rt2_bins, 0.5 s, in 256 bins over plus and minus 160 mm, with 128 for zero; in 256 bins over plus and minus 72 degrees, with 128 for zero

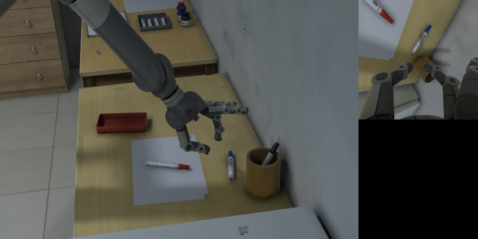R 746 -42 147, 53 1 -85, 79 36 50, 25, tips 0 -25 176, 30 123 158, 0 23 178, -30 125 157. Camera 519 -1202 956, 10 84 -53, 99 -15 -4

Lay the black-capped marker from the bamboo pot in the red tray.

0 161 111 142 87 122 180 212 128 128 128 128 128 128 128 128 128 128 128 128
